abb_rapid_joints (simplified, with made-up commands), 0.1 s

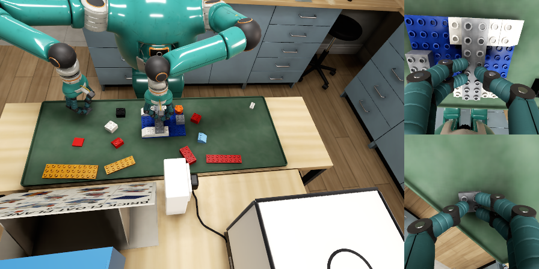R joints 116 96 -78 128 -76 86 -84, 407 -285 28, 0 -1 -100, 79 -62 0, 8, tips 0 -12 145, 12 13 146, -12 13 146. L joints 139 41 -94 90 -64 81 -16, 482 -16 53, -5 0 -100, -1 -100 0, 7, tips 0 12 145, 12 -13 146, -12 -12 146. Torso joints 357. Base. Camera 1027 -29 778, -52 18 -83, 15 98 12
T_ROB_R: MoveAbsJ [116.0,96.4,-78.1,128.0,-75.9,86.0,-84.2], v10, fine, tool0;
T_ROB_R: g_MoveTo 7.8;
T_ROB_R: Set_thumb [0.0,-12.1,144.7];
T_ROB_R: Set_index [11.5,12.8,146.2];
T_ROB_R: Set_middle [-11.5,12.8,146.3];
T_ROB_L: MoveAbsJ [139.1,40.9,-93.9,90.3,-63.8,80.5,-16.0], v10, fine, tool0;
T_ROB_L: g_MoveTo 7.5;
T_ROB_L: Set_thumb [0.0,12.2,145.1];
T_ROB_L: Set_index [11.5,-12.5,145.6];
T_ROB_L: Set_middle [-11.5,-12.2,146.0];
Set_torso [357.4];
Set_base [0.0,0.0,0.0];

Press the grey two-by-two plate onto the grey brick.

T_ROB_R: MoveAbsJ [115.8,96.4,-78.2,128.1,-76.0,85.8,-84.2], v10, fine, tool0;
T_ROB_R: g_MoveTo 0.0;
T_ROB_R: Set_thumb [0.0,-2.4,140.8];
T_ROB_R: Set_index [11.5,3.4,143.2];
T_ROB_R: Set_middle [-11.5,3.4,143.3];
T_ROB_L: MoveAbsJ [139.0,40.8,-93.8,90.3,-63.7,80.7,-16.0], v10, fine, tool0;
T_ROB_L: g_MoveTo 0.0;
T_ROB_L: Set_thumb [0.0,-15.3,128.6];
T_ROB_L: Set_index [11.5,8.0,136.0];
T_ROB_L: Set_middle [-11.5,9.7,135.8];
Set_base [0.2,0.0,0.0];
